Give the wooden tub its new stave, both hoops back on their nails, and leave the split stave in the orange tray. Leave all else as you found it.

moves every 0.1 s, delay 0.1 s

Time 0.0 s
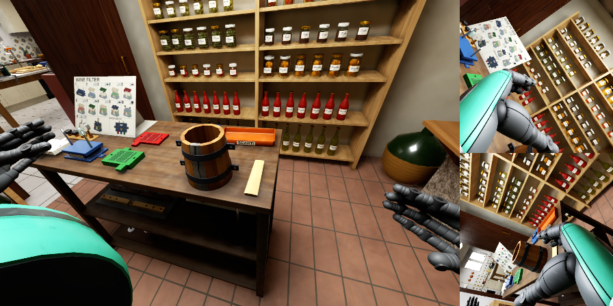C537 R556558283410486541539517590096t515488623i521606624m504606625r487607622l472604602e570604170 L408539324573488567568502427096t515512623i521394624m504394625r487393622l472396602e440613253 E533529

hold
R500498500 L500498500
R500493499e504491497 L500493499e498494494
R500486499e507482495 L499487499e498486489
R499480499e506474494 L499481498e499479488
R499477499e506472495 L499477499e498476489
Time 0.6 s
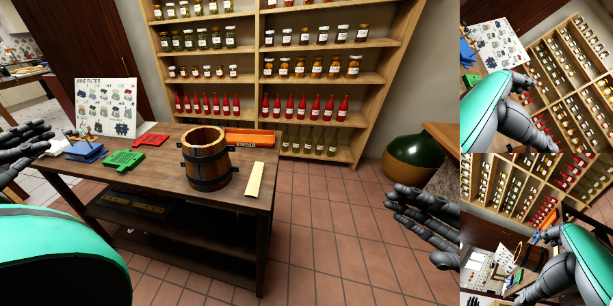C536 R556558284410486541539517590096t515488623i521606624m504606625r487607622l472604602e572604170 L408539324573487567568502427096t515512623i521394624m504394625r487393622l472396602e439613252 E533529

R499472499e508470496 L500472499e494475490
R500472500500500500500e508471498 L500472500500500500500e493475492
R501475501e505473498 L500475500e496476493
R501478501e502474498 L500477501e499477494
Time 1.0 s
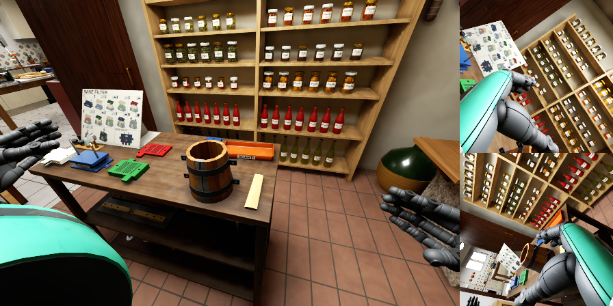C534 R558558288410486541539517590096t515488623i521606624m504606625r487607622l472604602e577603172 L411539328573487567568502426096t515512623i521394624m504394625r487393622l472396602e439613253 E533529

R500478500e502474497 L500478500e500476494
R500478500e502474497 L500478500e500477494
R500478500e502474497 L500477500e499477494
R500477500e502474498 L501477501e499477495
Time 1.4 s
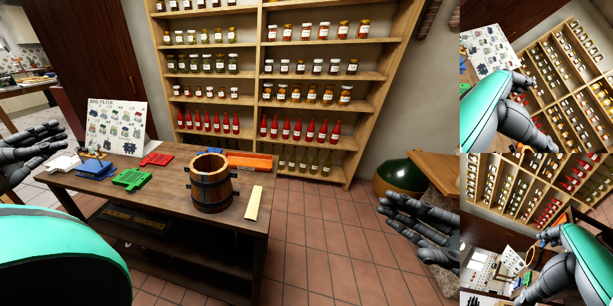C533 R561559291410486541539517590096t515488623i521606624m504606625r487607622l472604602e580603174 L413541331573487567568502426096t515512623i521394624m504394625r487393622l472396602e441614254 E533529

R500477500e502475498 L500478501e499477495
R500478500e502475498 L500478500e499477494
R500480500e501475498 L500479500e499477494
R500479500e502475498 L501478500e499477495
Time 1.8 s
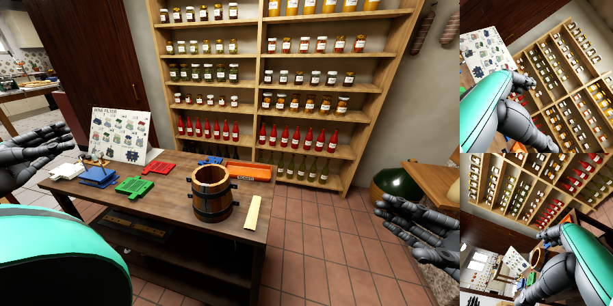C531 R562560293410486542539517590096t515488623i521606624m504606625r487607622l472604602e583603176 L415541334573487567568502426096t515512623i521394624m504394625r487393622l472396602e441615254 E533529

R501479500e502475498 L500479501e499477495
R501479501e502475498 L500479501e499477495
R500479501e502474498 L500479501e498477494
R500481500e502475497 L500480500e500477493
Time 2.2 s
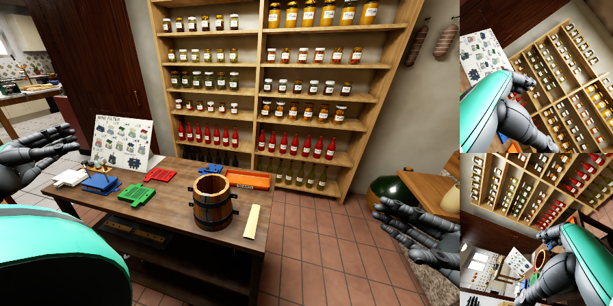C530 R564561295410486542539517590096t515488623i521606624m504606625r487607622l472604602e585602177 L416542336573487567567502426096t515512623i521394624m504394625r487393622l472396602e442615254 E533529

R500485500e499476496 L500485500e504477491
R500492500e500483496 L500491500e503484492
hold
hold
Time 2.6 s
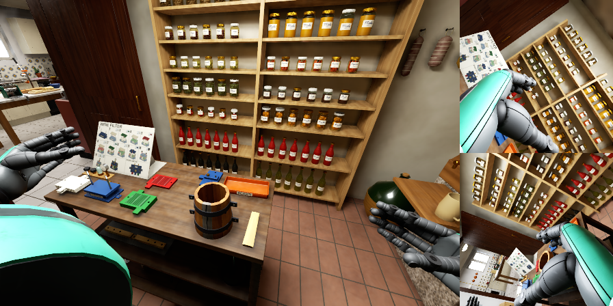C530 R564563297410486542539517590096t515488623i521606624m504606625r487607622l472604602e586602177 L417545338573487567567502426096t515512623i521394624m504394625r487393622l472396602e444615252 E533529

hold
hold
L500499500
hold
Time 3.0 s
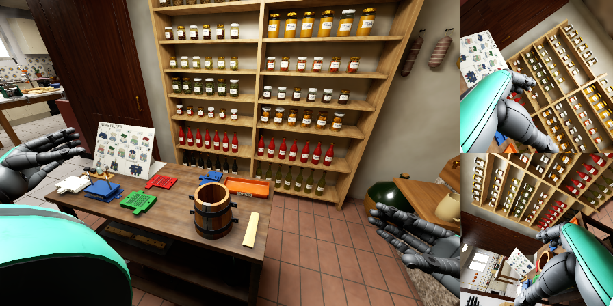C530 R564564296410486542539517590096t515488623i521606624m504606625r487607622l472604602e586601177 L417545338573487567567502426096t515512623i521394624m504394625r487393622l472396602e443615252 E533529

R501497500500500501500
R502493501500500505500
R505487503500501512500e502499502
R508481505500501519500e504498503
R513474507500501526500e505498504
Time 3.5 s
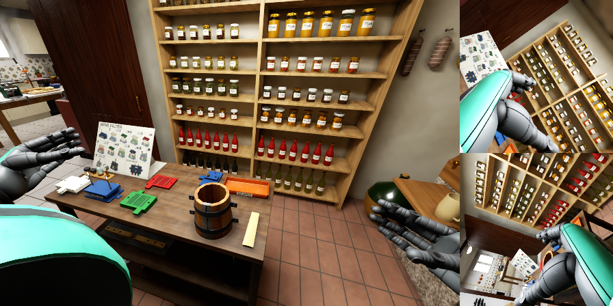C530 R565561297412479542538520590096t515488623i521606624m504606625r487607622l472604602e586602178 L417545338573487567567502426096t515512623i521394624m504394625r487393622l472396602e443615252 E533529

R519469508500501533500e505499506
R526466509499500540500e506498507
R534468510498499547500e506498508
R543471512497499553500e507498509
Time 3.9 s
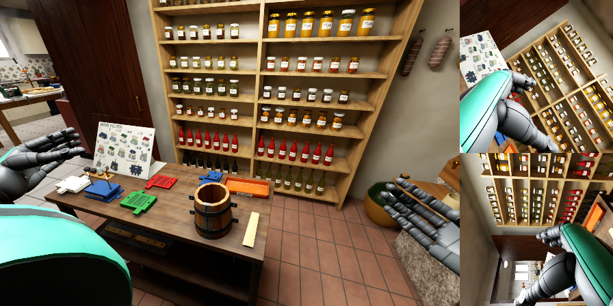C530 R573548300429444542526534590096t515488623i521606624m504606625r487607622l472604602e588601180 L417545338573487567567502426096t515512623i521394624m504394625r487393622l472396602e443615252 E533529

R550478514496498558500e507498510
R557488517494497563500e508497511
R560501519493496566500e509495511
R560516520493496569500e509495511
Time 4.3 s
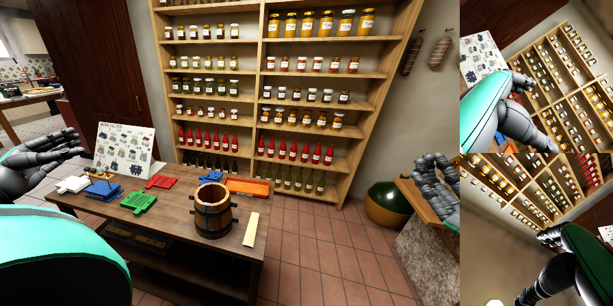C530 R595537305488411544489546588096t515488623i521606624m504606625r487607622l472604602e591600184 L417545338573487567567502426096t515512623i521394624m504394625r487393622l472396602e443615252 E533529

R556530521492496570500e510494511
R547544521491497571500
R536555520489498571500
R523562517488499570500e510493511
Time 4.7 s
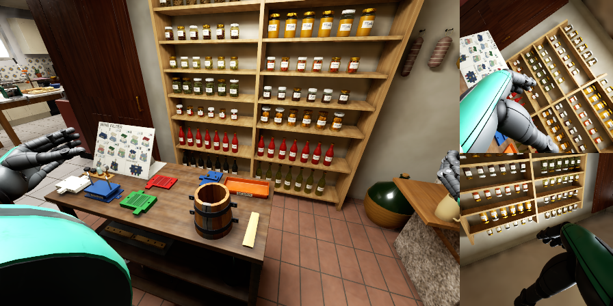C530 R620549314562443554448521583096t515488623i521606624m504606625r487607622l472604602e595598189 L417545338573487567567502426096t515512623i521394624m504394625r487393622l472396602e443615252 E533529

R510563513488500568500e511491511
R499558508490501567500e510492510
R491548504492503565500e509492510
R485539502492504561500e508492509
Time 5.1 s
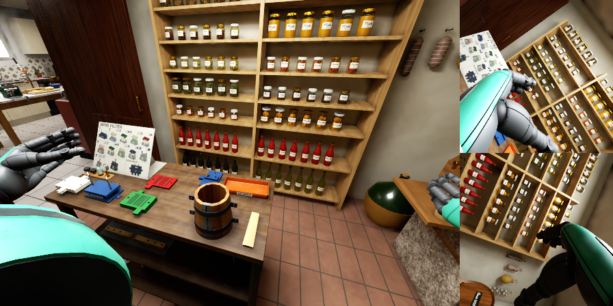C530 R627577320578524557447479582096t515488623i521606624m504606625r487607622l472604602e598595193 L417545338573487567567502426096t515512623i521394624m504394625r487393622l472396602e443615252 E533529

R480530500492505555500e507492508
R478523498492506548500e506493507
R479517496492506542500e506495506
R481511496493505535500e505496505
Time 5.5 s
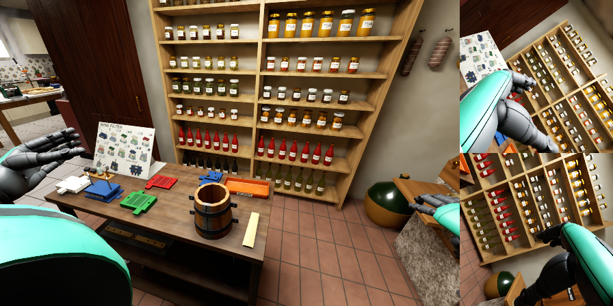C530 R618593320540579548479457588096t515488623i521606624m504606625r487607622l472604602e601593197 L417545338573487567567502426096t515512623i521394624m504394625r487393622l472396602e443615252 E533529

R484507496494504528500e504496504
R488504497495503520500e502496503
R492502498497502512500e501498502
R496500499498501506500
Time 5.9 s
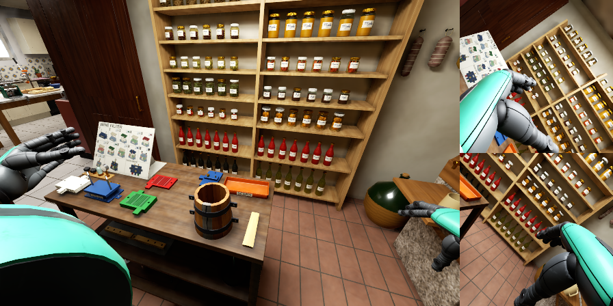C530 R610597318506592539502461592096t515488623i521606624m504606625r487607622l472604602e602591198 L417545338573487567567502426096t515512623i521394624m504394625r487393622l472396602e443615252 E533529

hold
hold
hold
L504502502500501503500
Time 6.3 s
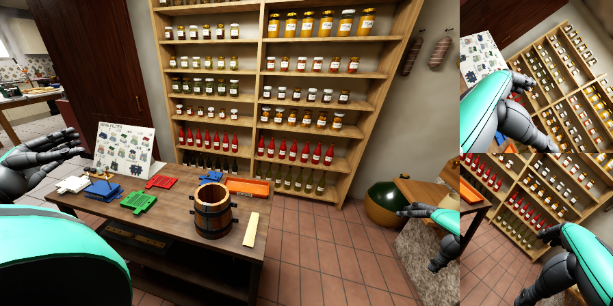C530 R609597318502593537504463593096t515488623i521606624m504606625r487607622l472604602e603591199 L417545338573487567567502426096t515512623i521394624m504394625r487393622l472396602e443615252 E533529

L510505505501502506500
L518510510501505510500
L526513514502506514500e499499492
L531516516502507517500e490496482
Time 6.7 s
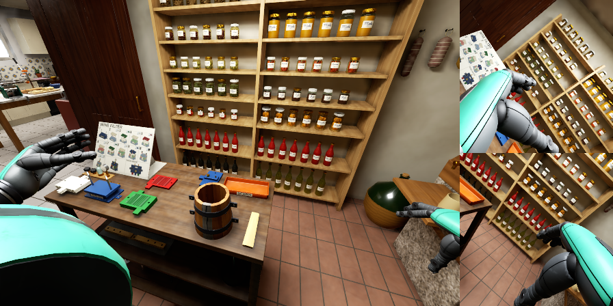C530 R609597318502593537504463593096t515488623i521606624m504606625r487607622l472604602e603591199 L422548340577494563563509423096t515512623i521394624m504394625r487393622l472396602e444615252 E533529

L533517516503508518500e483494478
L533517516503508518500e485495487
L533518517503508518500
L533518518503508518500
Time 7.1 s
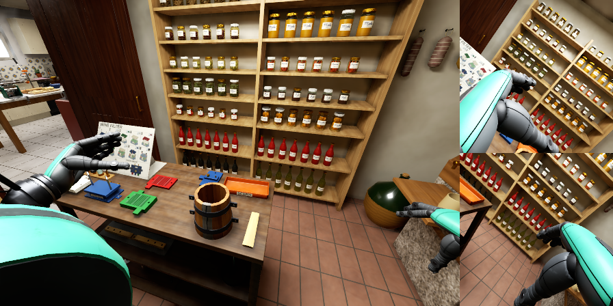C530 R609597318502593537504463593096t515488623i521606624m504606625r487607622l472604602e603591199 L436555347583511554550527418096t515512623i521394624m504394625r487393622l472396602e439614246 E533529

L534518518502508518500
L534517517502508518500
L534517516503508519500
L534516516503508519500e476493507
